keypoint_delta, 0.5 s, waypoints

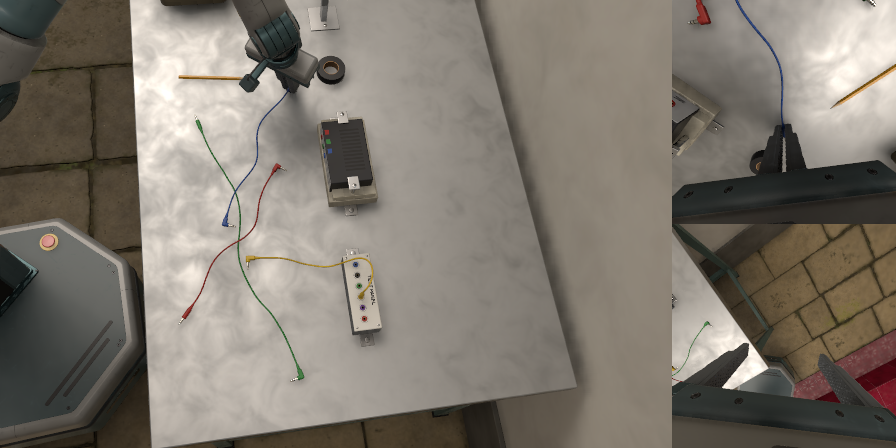R -103 966 -62, 0 100 0, -53 0 -85, 128. L 6 1164 748, 12 97 23, -88 0 48, 6. Camera 1179, 8 93 36, 100 -8 0

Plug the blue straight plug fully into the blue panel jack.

R500500500500500500500500500 L499480500506501497496501503
